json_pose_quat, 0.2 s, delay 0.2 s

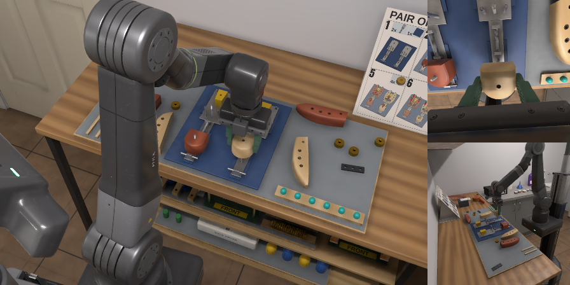R 423 -151 103, -1 0 -100, -8 -100 0, 55. Base. Camera -282 -285 993, 60 18 -78, 28 -96 0
{"arm": {"position": [0.423, -0.151, 0.103], "rotation": [0.001, 0.999, -0.042, -0.004], "gripper": 0.055}, "base": [0.000, 0.000, 0.000]}

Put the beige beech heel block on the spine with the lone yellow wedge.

{"arm": {"position": [0.424, -0.151, 0.091], "rotation": [0.001, 0.999, -0.043, -0.003], "gripper": 0.045}}
